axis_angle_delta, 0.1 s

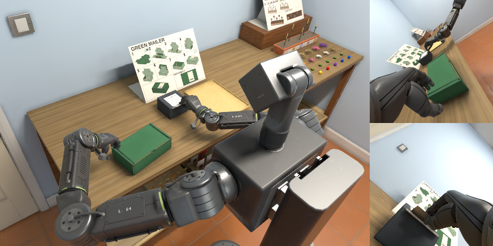R 650 -190 893, 82 2 -57, 57 1 82, 0, tips 13 33 105, 20 44 106, 5 44 106, -8 34 56, -18 33 50. L 520 246 935, 5 -13 -99, -40 91 -14, 41, tips 12 -12 104, 18 -66 105, 3 -66 105, -10 -67 102, -23 -69 92. Base. Camera -204 517 1770, 56 -48 -67, -61 -79 5

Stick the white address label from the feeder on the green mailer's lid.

right position: -0.1 0.0 0.3; thumb: 0.2 1.0 -0.5; index: -0.2 -0.8 -0.3; middle: -0.1 -0.3 -0.3; ring: 0.0 0.0 -0.2; little: 0.0 0.0 -0.1
left position: 0.0 0.0 0.0; gripper: 4.1; thumb: 0.0 0.0 0.0; index: 0.0 0.1 0.0; middle: 0.0 0.0 0.0; ring: 0.0 0.0 0.0; little: 0.0 -0.1 0.0
base: 0.0 0.0 0.0
